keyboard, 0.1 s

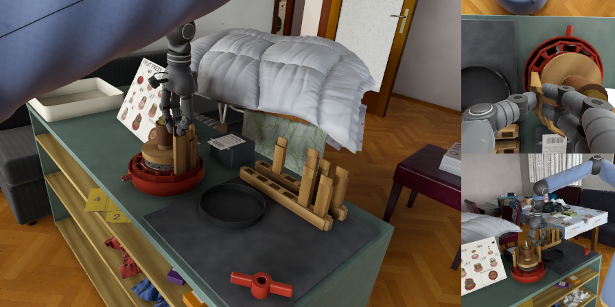R -123 391 878, -3 100 4, -61 -5 79, 2, tips 0 -12 176, 15 13 177, -15 12 178. Base. Camera 600, 3 47 88, 100 -6 0

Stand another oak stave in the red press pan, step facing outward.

> f8 x2 thumb 0 -13 6 index 0 11 4 middle 0 12 5
